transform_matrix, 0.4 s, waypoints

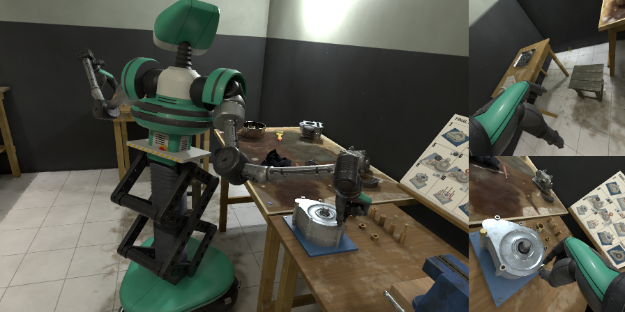R -67 -688 103, 0 1 -100, 97 -24 0, 3, tips 16 34 124, 16 60 126, 7 45 71, -10 41 64, -22 40 58. L 241 677 226, 0 0 -100, -100 0 0, 96, tips 15 12 123, 21 -106 124, 4 -106 125, -13 -107 122, -28 -104 102. Base. Camera -838 -746 581, 81 44 -39, 50 -86 6
right matrix: 0.238 0.971 0.003 -0.067 0.971 -0.238 0.007 -0.688 0.008 0.002 -1.000 0.103; gripper: 0.003; thumb: 0.016 0.034 0.124; index: 0.016 0.060 0.126; middle: 0.007 0.045 0.071; ring: -0.010 0.041 0.064; little: -0.022 0.040 0.058
left matrix: 0.001 -1.000 0.005 0.241 -1.000 -0.001 -0.003 0.677 0.003 -0.005 -1.000 0.226; gripper: 0.096; thumb: 0.015 0.012 0.123; index: 0.021 -0.106 0.124; middle: 0.004 -0.106 0.125; ring: -0.013 -0.107 0.122; little: -0.028 -0.104 0.102
base: 0.000 0.000 0.000

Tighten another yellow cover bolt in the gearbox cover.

right matrix: 0.238 0.971 0.014 -0.068 0.971 -0.238 0.005 -0.688 0.008 0.012 -1.000 0.103; gripper: 0.000; thumb: 0.003 0.037 0.124; index: 0.027 0.057 0.126; middle: 0.007 0.045 0.070; little: -0.021 0.040 0.057
left matrix: 0.000 -1.000 0.000 0.241 -1.000 0.000 0.000 0.677 0.000 0.000 -1.000 0.227
